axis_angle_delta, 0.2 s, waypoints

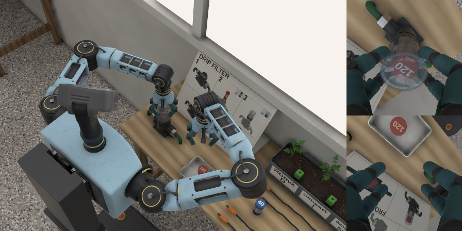R 403 -155 210, 0 0 -100, -60 80 0, 50, tips 18 -33 131, 19 33 131, -19 33 131, -19 -33 131. L 444 79 133, 0 0 -100, -63 77 0, 38, tips 19 27 130, 19 -28 131, -19 -27 131, -19 27 131. Base. Camera -250 -578 1444, 44 38 -82, 66 -75 0

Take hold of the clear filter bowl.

right position: 0.0 0.0 0.0; rotation: -1.00 -0.03 0.01 0.1; gripper: 5.0; thumb: 0.0 0.0 0.0; index: 0.0 0.0 0.0; middle: 0.0 0.0 0.0; ring: 0.0 0.0 0.0
left position: 0.0 0.0 0.1; rotation: 0.05 0.08 1.00 0.6; gripper: 2.3; thumb: 0.0 -1.1 -0.3; index: 0.0 1.9 -0.5; middle: 0.0 1.9 -0.5; ring: 0.0 -1.9 -0.5
base: 0.0 0.0 0.0
